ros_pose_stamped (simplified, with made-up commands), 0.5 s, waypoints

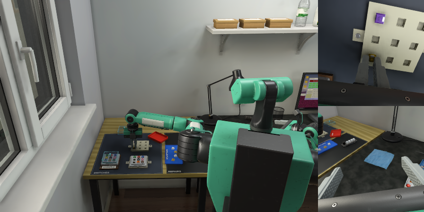R 516 -89 245, 51 80 -31, 86 -48 17, 110. L 416 681 30, -1 0 -100, 34 -94 0, 9. Base. Camera -805 72 924, 86 31 -42, 33 -94 -1
right_pose: {position: {x: 0.5156, y: -0.0895, z: 0.2454}, orientation: {x: -0.672, y: -0.452, z: -0.538, w: 0.234}}
right_gripper: {position: 0.1100}
left_pose: {position: {x: 0.4158, y: 0.6808, z: 0.0298}, orientation: {x: -0.985, y: -0.174, z: 0.003, w: 0.002}}
left_gripper: {position: 0.0093}
base: {forward: 0.0000, left: 0.0000, turn_left: 0.000}

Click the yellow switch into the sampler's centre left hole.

right_pose: {position: {x: 0.5158, y: -0.0894, z: 0.2452}, orientation: {x: -0.672, y: -0.452, z: -0.539, w: 0.234}}
left_pose: {position: {x: 0.4170, y: 0.6802, z: 0.0307}, orientation: {x: -0.985, y: -0.175, z: 0.002, w: 0.002}}
left_gripper: {position: 0.0096}
base: {forward: 0.0001, left: 0.0001, turn_left: 0.000}
